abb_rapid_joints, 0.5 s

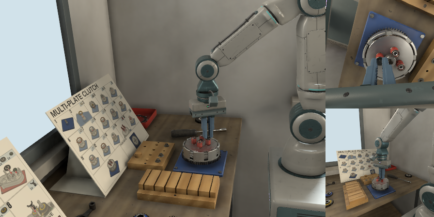R joints 2 -2 14 131 1 51 -104, 374 66 929, -1 0 -100, 90 43 -1, 9. Torso joints 413. Base. Camera 230 1056 1402, 27 -90 -35, -96 -26 -6
MoveAbsJ [2.1,-1.6,13.8,130.6,0.5,51.3,-104.2], vmax, fine, tool0;
g_MoveTo 8.8;
Set_torso [413.0];
Set_base [0.0,0.0,0.0];

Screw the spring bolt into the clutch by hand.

MoveAbsJ [2.9,-1.5,14.7,130.5,0.3,51.3,-37.2], vmax, fine, tool0;
g_MoveTo 0.0;
Set_base [-0.1,0.0,0.0];
